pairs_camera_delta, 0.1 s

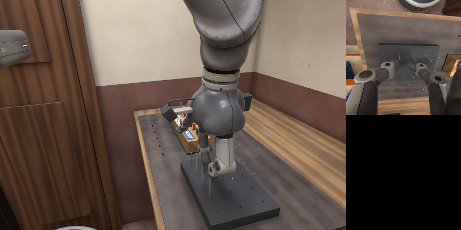R 79 101 430, 0 86 51, -25 -49 83, 13, tips 0 -19 176, 30 123 159, 0 17 178, -30 124 157. Camera 397, -3 -92 -40

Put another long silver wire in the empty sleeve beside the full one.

position x=+0 y=+3 z=-2 rotation rx=-0.3 ry=+0.1 rz=+0.0 grip=+1 thumb thumb_x=+0 thumb_y=+1 thumb_z=+0 index index_x=+0 index_y=+2 index_z=-2 middle middle_x=+0 middle_y=+0 middle_z=+0 ring ring_x=+0 ring_y=+0 ring_z=+0
